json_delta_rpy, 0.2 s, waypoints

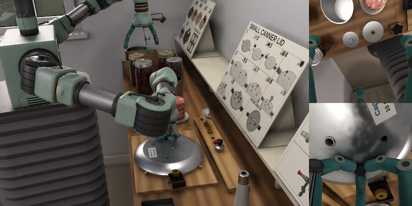R 438 -188 34, 2 2 -100, -35 94 1, 16, tips 0 -16 131, 14 7 131, -14 8 131. L 459 161 299, 0 0 -100, 0 -100 0, 142, tips 0 82 147, 71 -41 147, -71 -41 147. Base. Camera 129 -1177 673, 24 87 -43, 96 -29 -5

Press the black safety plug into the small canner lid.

{"right": {"position": {"x": 0.0, "y": -0.6, "z": 4.6}, "rotation": {"roll": 0.0, "pitch": 0.2, "yaw": 0.0}, "grip": 0.15, "thumb": {"thumb_x": 0.0, "thumb_y": -2.6, "thumb_z": 0.1}, "index": {"index_x": 2.6, "index_y": 0.6, "index_z": 0.1}, "middle": {"middle_x": -1.7, "middle_y": 0.6, "middle_z": 0.1}}, "left": {"position": {"x": 0.3, "y": -0.1, "z": 0.1}}, "base": {"forward": 0.1, "left": -0.2, "turn_left": 0.0}}
